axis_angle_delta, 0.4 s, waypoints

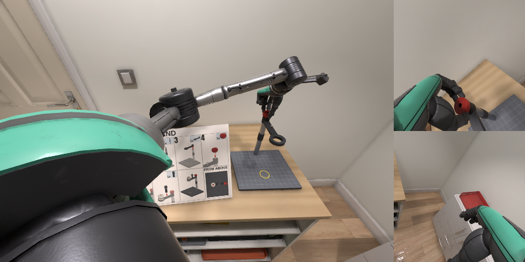R 386 -299 388, 0 0 -100, 100 0 0, 96, tips 15 -12 123, 21 106 124, 4 106 125, -13 107 122, -28 104 102. L 628 310 263, -1 1 -100, -68 -74 0, 27, tips 16 -25 124, 24 -68 126, 6 -67 125, -10 -43 56, -22 -41 51. Base. Head 52 36. Camera 77 69 591, 47 63 -61, 78 -62 -4

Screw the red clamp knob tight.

right position: 0.0 0.0 0.0
left position: 0.0 0.0 1.9; rotation: -0.12 -0.01 -0.99 0.5; gripper: 3.3; thumb: 0.0 0.4 -0.1; index: 0.0 -0.3 -0.1; middle: 0.1 -0.4 -0.1; ring: 0.0 0.0 0.0; little: 0.0 0.0 0.0
base: 0.0 0.0 0.0
